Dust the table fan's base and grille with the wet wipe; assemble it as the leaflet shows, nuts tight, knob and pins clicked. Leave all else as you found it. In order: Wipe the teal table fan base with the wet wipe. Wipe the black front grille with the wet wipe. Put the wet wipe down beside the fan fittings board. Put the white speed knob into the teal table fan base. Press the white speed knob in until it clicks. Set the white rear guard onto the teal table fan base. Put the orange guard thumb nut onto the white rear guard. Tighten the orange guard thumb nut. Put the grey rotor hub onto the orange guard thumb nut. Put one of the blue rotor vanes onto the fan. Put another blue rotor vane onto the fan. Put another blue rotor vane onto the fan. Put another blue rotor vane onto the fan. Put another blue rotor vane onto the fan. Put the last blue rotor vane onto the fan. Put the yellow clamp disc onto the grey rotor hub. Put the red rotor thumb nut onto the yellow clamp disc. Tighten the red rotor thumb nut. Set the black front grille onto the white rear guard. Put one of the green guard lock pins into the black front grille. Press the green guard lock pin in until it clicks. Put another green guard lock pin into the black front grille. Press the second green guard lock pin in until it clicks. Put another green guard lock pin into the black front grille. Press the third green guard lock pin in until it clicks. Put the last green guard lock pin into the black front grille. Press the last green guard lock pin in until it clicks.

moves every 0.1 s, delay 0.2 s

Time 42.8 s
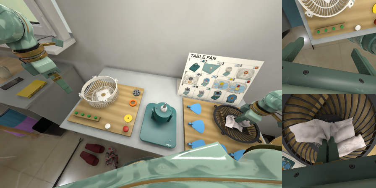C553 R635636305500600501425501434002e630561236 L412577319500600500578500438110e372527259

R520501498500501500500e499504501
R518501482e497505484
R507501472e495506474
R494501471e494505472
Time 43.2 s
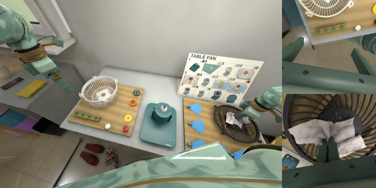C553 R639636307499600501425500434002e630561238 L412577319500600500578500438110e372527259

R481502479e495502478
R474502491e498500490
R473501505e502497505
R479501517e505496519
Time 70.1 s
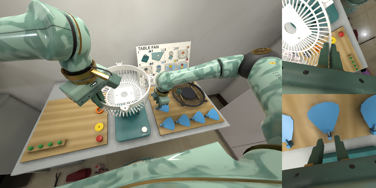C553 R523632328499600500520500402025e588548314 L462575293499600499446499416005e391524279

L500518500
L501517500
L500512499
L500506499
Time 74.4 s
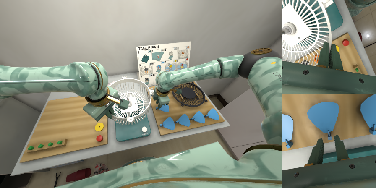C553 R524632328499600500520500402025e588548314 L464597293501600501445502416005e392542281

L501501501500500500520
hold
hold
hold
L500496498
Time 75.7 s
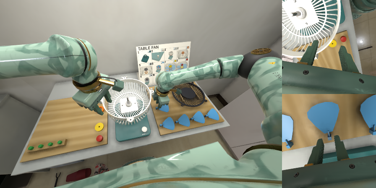C553 R524632328499600500520500402025e588548314 L455585301501600501476502403069e385531275

L458506536500464500500
L463513531500464500500
L469523526500464501500
L478534518500464501500
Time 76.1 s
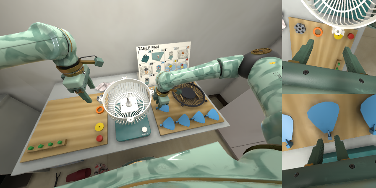C553 R524632328499600500520500402025e588548314 L439586315502600501523500403069e380531271

L487544511500464501500
L494553506501463500500
L499559502501464500500
L500561499500465500500
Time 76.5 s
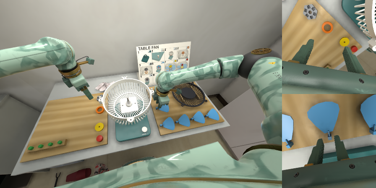C553 R524632328499600500520500402025e588548314 L428602324501600500574500433069e380539271

L501559499500466500500
L502549499501472500500
L502534499501481500500
L501519499500489500500
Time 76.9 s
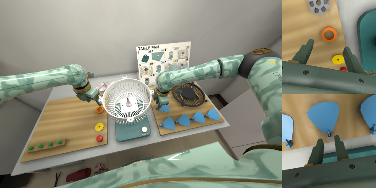C553 R524632328499600500520500402025e588548314 L428627325501600500598499479069e383550272

hold
L501501499
hold
hold
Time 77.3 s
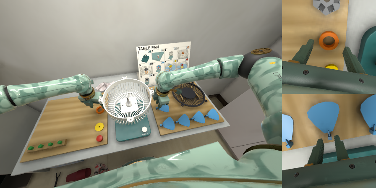C553 R524632328499600500520500402025e588548314 L428634325501600500600499493069e384553273

L500507499
L500515499
L500519500
L500517500
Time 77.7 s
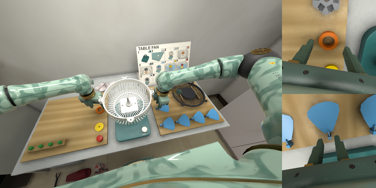C553 R524632328499600500520500402025e588548314 L428636324501600500600499492069e384555273

L500510499
L500503500501500500460
L500500500501500500460
L500500499500500500460
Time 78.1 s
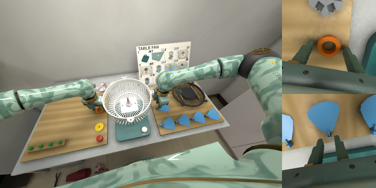C553 R524632328499600500520500402025e588548314 L428642325501600500600499492069e385558273

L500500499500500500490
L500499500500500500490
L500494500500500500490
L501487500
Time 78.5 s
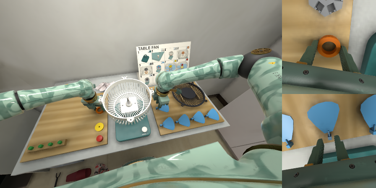C553 R524632328499600500520500402025e588548314 L428642325501600501600499492050e385558273

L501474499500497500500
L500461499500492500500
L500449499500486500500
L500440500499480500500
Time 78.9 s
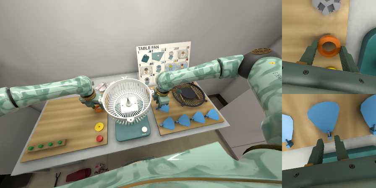C553 R524632328499600500520500402025e588548314 L428631324501600501600499498051e383552272

L500436500499477500500
L501435499499477500500
L505440498499477500500
L511445498499477500500
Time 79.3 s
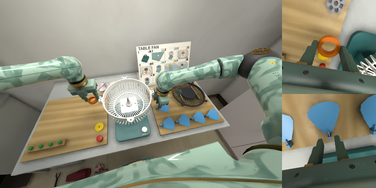C553 R524632328499600500520500402025e588548314 L428609324501600501597499525051e381540271

L521455497500477500500
L532466495500477500500
L545479494499477500500
L554488493499477500500
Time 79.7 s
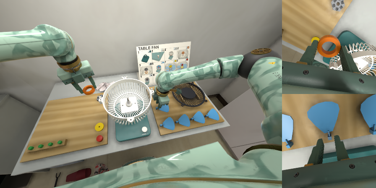C553 R524632328499600500520500402025e588548314 L435587323500600501583499556050e383524271

L561496491500477500500
L563499491501477499500
L563499490500477499500
L560502491500478499500
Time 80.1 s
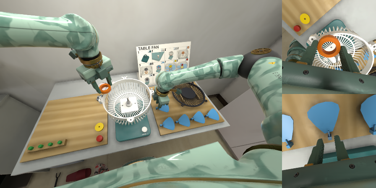C553 R524632328499600500520500402025e588548314 L462583319500600500556500583050e402512281

L541518494500482499500
L519533498501487499500
L505533499
L500525499500498499500
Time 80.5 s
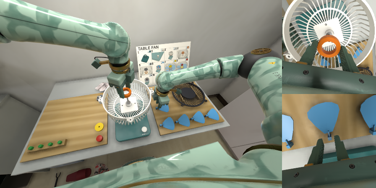C553 R523632328499600500520500402025e588548314 L479591317500600500532500595050e418511287

L500520499
L500518500
L499514500
L500508500
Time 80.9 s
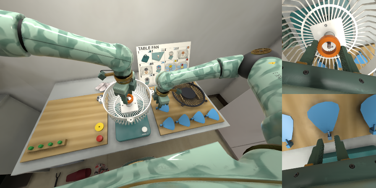C553 R524632328499600500520500402025e588548314 L480600317501600500530500595050e419517290

L500503499
hold
hold
hold
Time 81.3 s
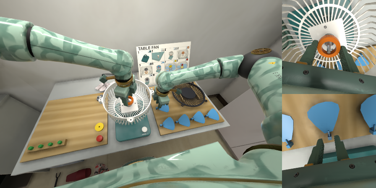C553 R524632328499600500520500402025e588548314 L480603317501600500530500595050e419518290

hold
L500502500
L500505500
L499508500
L499509500
L499508499
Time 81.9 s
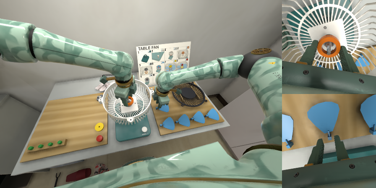C553 R524632328499600500520500402025e588548314 L480605317501600500530500595050e419519290

L500507499
L500507500
L500506500
L500504500
